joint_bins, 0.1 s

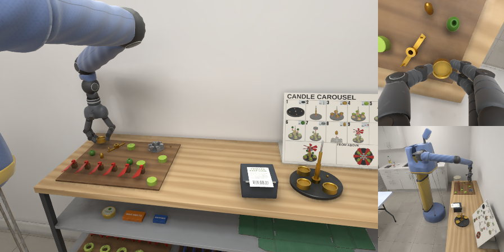R joints 83 -9 -113 65 -67 2 49, 769 249 51, 1 0 -100, -45 89 -1, 36, tips 0 -29 175, 15 29 177, -15 29 178. Torso joints 902. Base. Camera -92 -703 638, 80 43 -41, 45 -89 -5

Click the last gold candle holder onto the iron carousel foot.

134 132 131 135 125 130 129 35 128 128 128 128 128 128 128 128 128 128 128 128 128
